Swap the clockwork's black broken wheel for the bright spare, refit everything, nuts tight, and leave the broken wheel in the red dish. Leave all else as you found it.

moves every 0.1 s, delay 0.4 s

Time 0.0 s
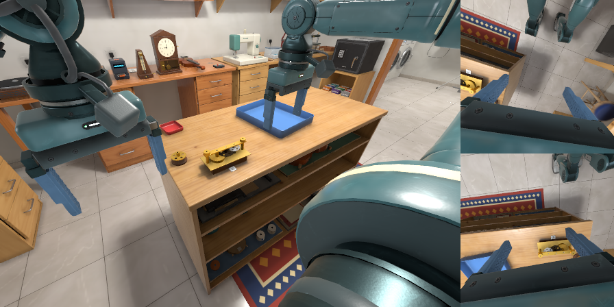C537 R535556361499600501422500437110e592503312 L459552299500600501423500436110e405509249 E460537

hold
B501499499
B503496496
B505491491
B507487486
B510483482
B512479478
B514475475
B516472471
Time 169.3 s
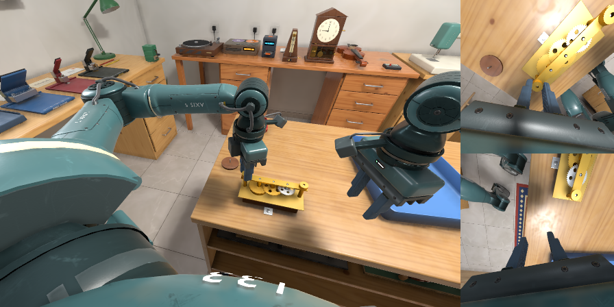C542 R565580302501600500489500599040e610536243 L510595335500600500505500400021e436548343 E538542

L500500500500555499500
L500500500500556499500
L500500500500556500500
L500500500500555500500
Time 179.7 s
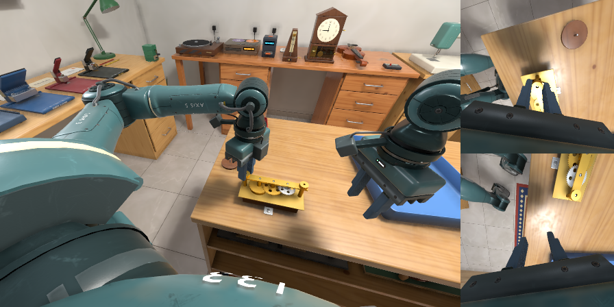C542 R565580302501600500489500599040e610536243 L510595335500600500564500577021e436549343 E538542

L500500500500554499500
L500500500500554499500
L500500500500554499500
L500500500500554500500
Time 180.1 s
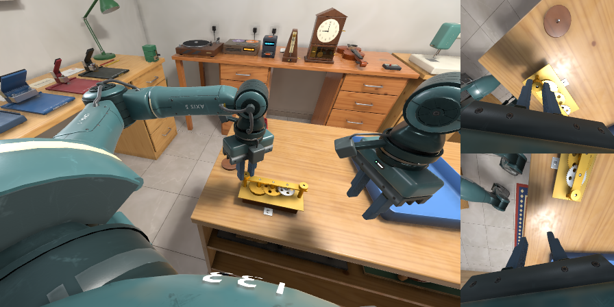C542 R565581302501600500489500599040e610536243 L510596335500600500597500525021e436549343 E538542

L500500500500553500500e500496501
L500500500500553499500
L500500500499554500500
L500500500499554500500
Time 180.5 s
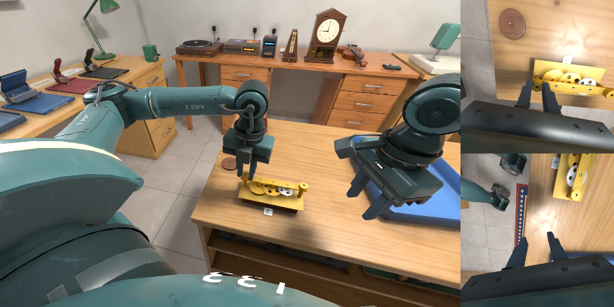C542 R565581302501600500489500599040e610536243 L510596335500600500579500439021e436549343 E538542

L500500500499554499500
L500500500500554499500
L500500500500553499500
L500500500500554500500e500497500
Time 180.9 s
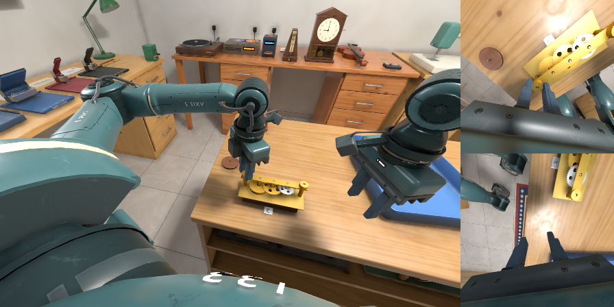C542 R565580302501600500489500599040e610536243 L510594335499600500520500402021e437547343 E538542

L500500500500554500500
L500500500500554500500
L500500500500554500500
L500500500500552500500
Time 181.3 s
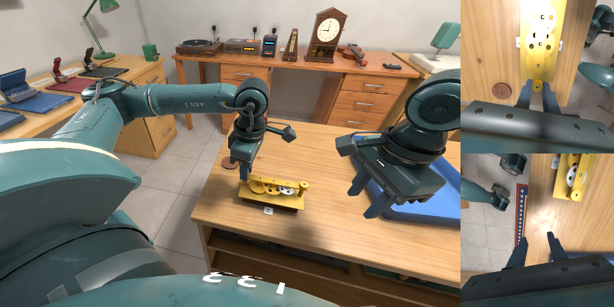C542 R565580302501600500489500599040e610535243 L510595335500600500443500418021e436547343 E538542

L500500500499543500500
L500500500499533500500
L500500500500528500500
L500500500500526499500
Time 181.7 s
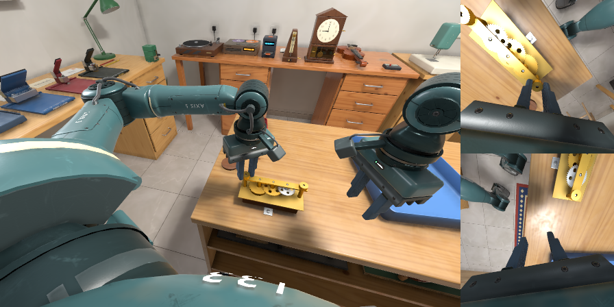C542 R565581302501600500489500599040e610536243 L510595335500600500401500485021e436548343 E538542

L500500500500517500500
hold
L500500500500501500500
hold
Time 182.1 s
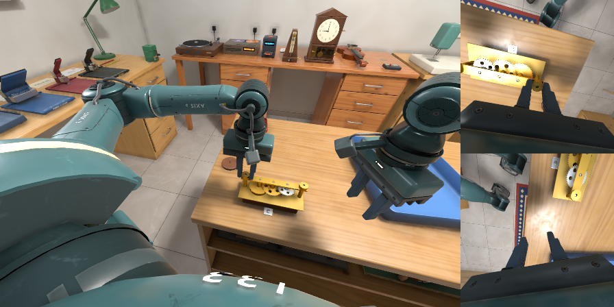C542 R565581302501600500489500599040e610536243 L510595335500600500406500534021e436548343 E538542

L500500500500502500500
L500500500500512500500e500496501
L500500500500521500500
L500500500500516500500
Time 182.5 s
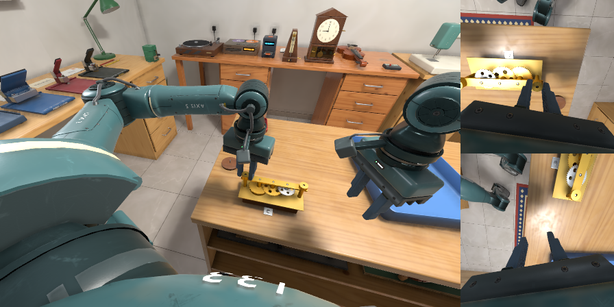C542 R565581302501600500489500599040e610536243 L510595335500600500410500543020e436548343 E538542

hold
hold
hold
L500500500500501500519
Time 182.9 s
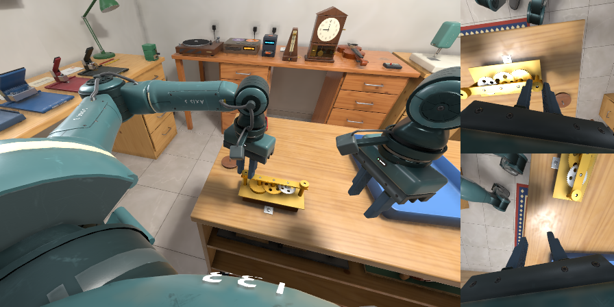C542 R565579302501600500489500599040e610535243 L510594335500600500420500560021e436546343 E538542

hold
hold
hold
hold
hold
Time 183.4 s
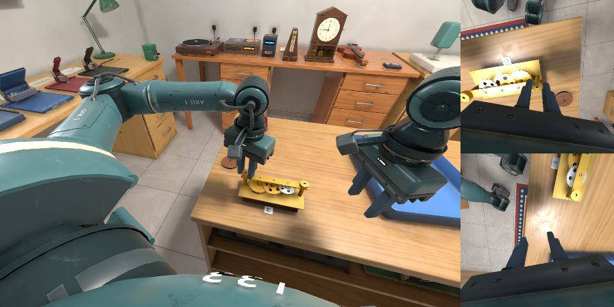C542 R565579302501600500489500599040e610535243 L510594335500600500421500561029e436546343 E538542

R498501503500498500494 L500495500
R493502509500495500500 L500486500
R487504517500491500500 L500474501
R482505524500488500500 L499464502
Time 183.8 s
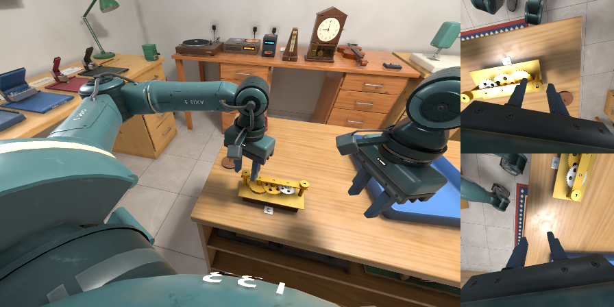C542 R565579302501600500488500599040e610535243 L510594335500600500421500561040e436546343 E538542

R478506528500486500500 L493462508
R477506530500484500500 L484468518
R478507530500484500500e473500523 L476477527
R479507527501484500500e474498520 L471486532
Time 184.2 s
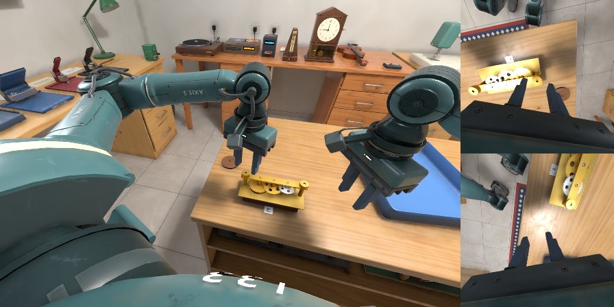C542 R558581311501600500474501596034e604536250 L510581335500600500421500561040e437542343 E538542

R484512521501488500500 L470491532
R490521512500494500500 L472493531
R496524505 L477494526
R499519502 L484496518
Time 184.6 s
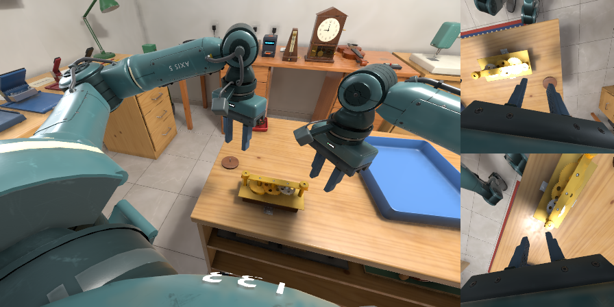C542 R550584322501600500454501589034e593537261 L501573346500600500421500561040e429539341 E538542

R500511500 L491498510
hold
L499500501
R500500500 L500500500
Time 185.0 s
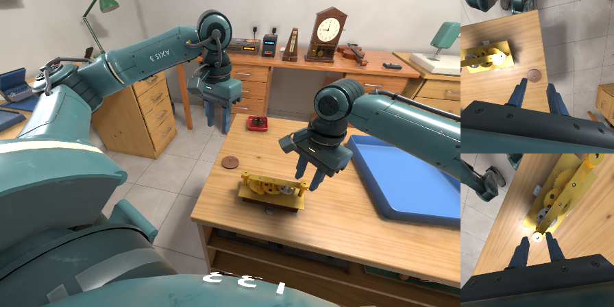C542 R547593325501600499449501586034e589541263 L490570357500600500421500561040e422539338 E538542

R500500500500500500476
hold
hold
hold
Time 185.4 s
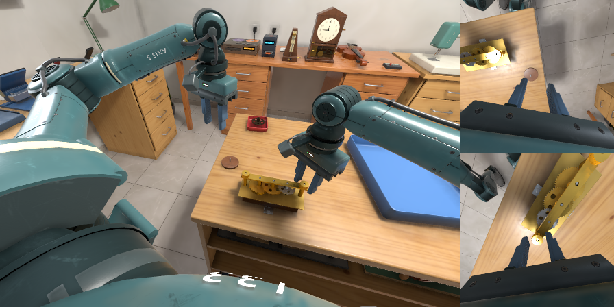C542 R548594325501600500449501586033e589542263 L490570358500600500421500561040e421539337 E538542

hold
hold
hold
hold
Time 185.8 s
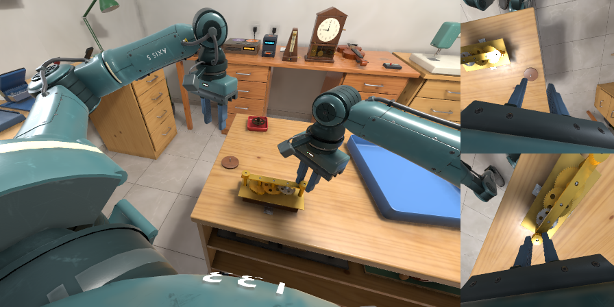C542 R547594325501600500449501586021e589542263 L490570358500600500421500561040e422539337 E538542

R500500500500509500500
R500500500500518500500
R500500500500521500500
R500500500500519500500
R500500500500512500500
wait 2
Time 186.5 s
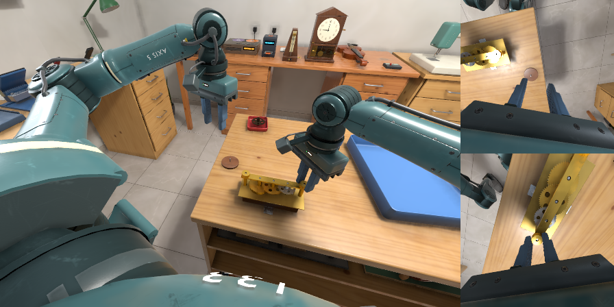C542 R547594325501600500468501595021e589542263 L490570358500600500421500561040e422539337 E538542

R500500500500501500519
hold
hold
hold
